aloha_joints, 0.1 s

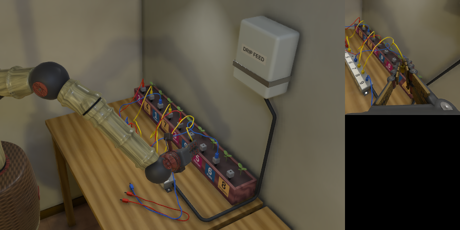R joints 34 34 31 67 83 69 22, 783 -204 265, 67 66 -33, 73 -52 45, 13. Torso joints 261. Base. Camera 344 -1210 1141, 28 78 -56, 95 -31 3
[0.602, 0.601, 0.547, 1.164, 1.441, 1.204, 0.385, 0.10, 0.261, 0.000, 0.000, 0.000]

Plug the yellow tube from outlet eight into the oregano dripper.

[0.564, 0.660, 0.539, 1.143, 1.668, 1.104, 0.551, 0.00, 0.261, 0.000, 0.000, 0.000]
